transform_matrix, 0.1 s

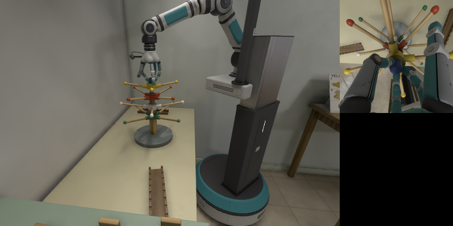R 242 573 378, 0 0 -100, -5 -100 0, 23, tips 0 -20 145, 100 -33 140, 11 16 146, -11 16 146, -89 -29 145. Base. Camera -560 1008 576, 75 -52 -41, -57 -82 0
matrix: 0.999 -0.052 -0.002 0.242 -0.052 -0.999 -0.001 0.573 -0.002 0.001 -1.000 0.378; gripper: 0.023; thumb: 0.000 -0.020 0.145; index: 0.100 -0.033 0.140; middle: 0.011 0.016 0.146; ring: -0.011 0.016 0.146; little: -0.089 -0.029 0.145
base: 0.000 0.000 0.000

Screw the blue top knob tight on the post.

matrix: 0.998 -0.056 -0.003 0.242 -0.056 -0.998 -0.002 0.573 -0.003 0.002 -1.000 0.378; gripper: 0.009; thumb: 0.000 -0.016 0.143; middle: 0.008 0.013 0.144; ring: -0.009 0.013 0.144
